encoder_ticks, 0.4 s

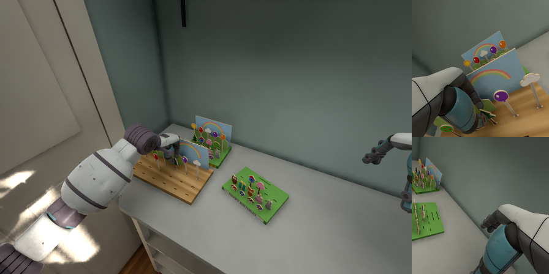R joints 16 90 10 133 67 -68 48, 546 -391 323, 0 0 -100, 100 0 0, 119, tips 21 -14 152, 30 130 154, 6 130 155. L joints 49 36 -27 103 32 -68 19, 778 231 99, 12 -2 -99, -97 22 -13, 3, tips 21 -42 154, 24 -75 155, 9 -54 93. Torso joints 502. Base. Head 7 37. Camera 187 11 684, 79 10 -61, 13 -99 0
2225,3073,2158,3567,2810,1279,2596,119,21,-14,152,30,130,154,6,130,155,2602,2461,1736,3219,2412,1275,2268,3,21,-42,154,24,-75,155,9,-54,93,502,0,0,2048,2131,2473

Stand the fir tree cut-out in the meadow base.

2225,3073,2158,3567,2810,1280,2596,119,21,-14,152,30,130,154,6,130,155,2591,2459,1734,3212,2405,1291,2267,2,21,-42,154,23,-75,155,9,-55,92,502,0,0,2048,2131,2473
